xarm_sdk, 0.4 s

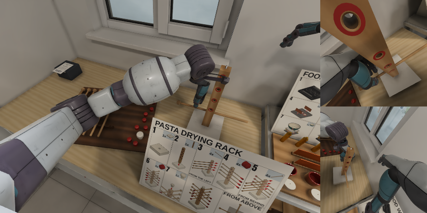R 706 -295 426, 1 0 -100, 78 63 1, 119, tips 21 -44 130, 30 160 131, 5 160 132. L 720 1 164, -21 4 -98, -96 16 21, 16, tips 21 -40 153, 33 -77 154, 9 -76 154. Base. Head 17 48. Camera 190 22 685, 64 19 -74, 29 -96 0
right.set_servo_cartesian([706.5, -295.2, 425.7, 179.6, 0.1, 129.1])
right.set_gripper_position(850)
right.move_thumb(21.1, -43.8, 130.3)
right.move_index(29.6, 160.0, 130.7)
right.move_middle(5.5, 159.9, 131.7)
left.set_servo_cartesian([719.7, 0.7, 163.9, 167.9, 0.6, -99.5])
left.set_gripper_position(117)
left.move_thumb(21.4, -39.7, 153.3)
left.move_index(33.1, -76.7, 154.3)
left.move_middle(8.7, -76.2, 154.1)
base.move(0.0, 0.0, 0.0)
head.move(16.7, 47.8)

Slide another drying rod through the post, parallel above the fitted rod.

right.set_servo_cartesian([706.2, -294.8, 425.3, 179.6, 0.1, 129.1])
right.move_thumb(21.4, -44.3, 129.9)
right.move_index(29.5, 160.0, 130.8)
left.set_servo_cartesian([733.2, 106.5, 172.0, 167.9, 0.7, -102.6])
left.set_gripper_position(118)
left.move_thumb(20.7, -39.3, 153.4)
left.move_index(33.1, -76.8, 154.3)
left.move_middle(8.7, -76.1, 154.1)
base.move(0.0, -0.1, 0.0)
